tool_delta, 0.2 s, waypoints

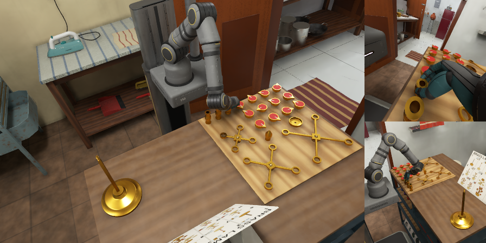R 121 778 836, -17 88 45, 94 0 35, 23, tips 13 21 104, 18 56 105, 3 56 106. Base. Camera 830, -9 71 70, 99 12 0

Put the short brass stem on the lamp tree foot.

R506498473498500504485t500506499i500497499m500496499 B500500500
